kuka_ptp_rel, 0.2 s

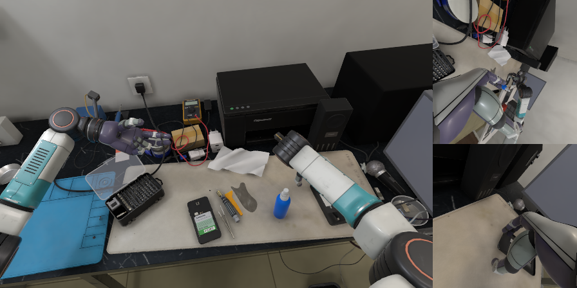R joints 74 64 -76 84 45 -91 104, 556 -521 36, 0 0 -100, 13 -99 0, 62, tips 15 9 122, 24 86 123, 6 86 123, -9 31 78, -18 32 70. L joints 70 12 -40 58 114 -80 88, 620 -83 256, -40 -85 34, -22 45 87, 90, tips 15 5 122, 24 -99 121, 6 -100 123, -9 -31 78, -18 -32 70. Torso joints 296. Camera 155 -217 687, 68 -3 -74, -11 -99 -5

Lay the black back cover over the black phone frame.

R: PTP_REL {A1 -1.16, A2 3.84, A3 0.61, A4 3.58, A5 0.56, A6 -0.03, A7 0.89}
R: GRIP(61.5)
